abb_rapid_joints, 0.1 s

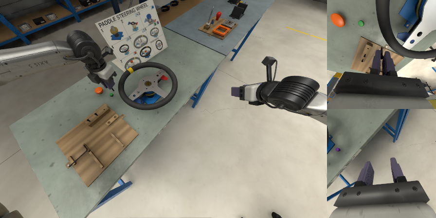R joints 99 74 -96 126 -115 61 47, 507 -330 183, 63 13 -76, 20 -98 0, 44. L joints 113 43 -114 97 -74 80 27, 548 246 175, 0 0 -100, -37 -93 0, 9. Torso joints 293. Base. Head 0 63. Camera 223 0 564, 45 0 -89, 0 -100 0
T_ROB_R: MoveAbsJ [98.6,74.5,-95.8,125.9,-115.0,60.7,46.9], vmax, fine, tool0;
T_ROB_R: g_MoveTo 44.0;
T_ROB_L: MoveAbsJ [113.1,43.0,-114.5,97.3,-74.5,80.2,27.3], vmax, fine, tool0;
T_ROB_L: g_MoveTo 8.8;
Set_torso [293.2];
Set_base [0.0,0.0,0.0];
Set_head [-0.1,63.0];

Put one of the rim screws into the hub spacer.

T_ROB_R: MoveAbsJ [98.6,74.5,-95.8,125.9,-114.9,60.7,46.8], vmax, fine, tool0;
T_ROB_L: MoveAbsJ [113.8,38.6,-114.6,93.2,-72.0,80.4,49.1], vmax, fine, tool0;
T_ROB_L: g_MoveTo 0.0;
Set_base [-0.1,0.0,0.0];
